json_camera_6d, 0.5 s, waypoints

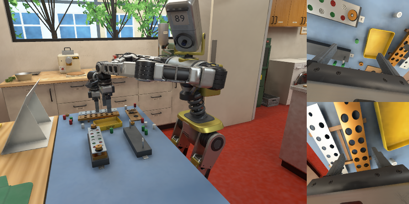R -359 41 1301, 1 95 31, 30 29 -91, 73. L -246 26 1075, 1 95 31, -40 -28 87, 110. Base. Camera 513, -1 -95 -31
{"right": {"position": [-0.359, 0.041, 1.301], "rotation": [0.955, -0.105, 0.278, 0.297, 0.293, -0.909], "gripper": 0.073}, "left": {"position": [-0.246, 0.026, 1.075], "rotation": [-0.917, 0.134, -0.375, -0.398, -0.284, 0.872], "gripper": 0.110}, "base": [0.000, 0.000, 0.000]}

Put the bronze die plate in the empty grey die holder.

{"right": {"position": [-0.351, 0.083, 1.315], "rotation": [0.955, -0.105, 0.278, 0.297, 0.293, -0.909], "gripper": 0.073}, "left": {"position": [-0.246, 0.026, 1.075], "rotation": [-0.918, 0.132, -0.375, -0.397, -0.277, 0.875], "gripper": 0.110}, "base": [0.000, 0.000, 0.000]}
